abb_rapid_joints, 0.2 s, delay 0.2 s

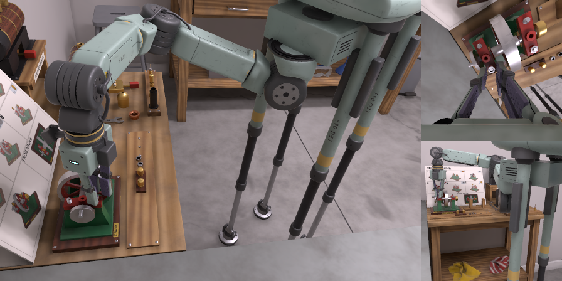R joints 48 109 -84 85 -71 97 99, 775 -27 121, 0 0 -100, -86 -51 0, 18. Torso joints 590. Base. Camera 955 425 666, -56 -51 -65, -73 68 9
MoveAbsJ [47.8,109.3,-84.2,85.2,-71.1,97.1,99.1], vmax, fine, tool0;
g_MoveTo 18.0;
Set_torso [590.4];
Set_base [0.0,0.0,0.0];

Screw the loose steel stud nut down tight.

MoveAbsJ [48.0,107.6,-82.4,85.8,-73.0,98.6,75.3], vmax, fine, tool0;
g_MoveTo 9.9;
Set_base [0.0,-0.2,0.0];
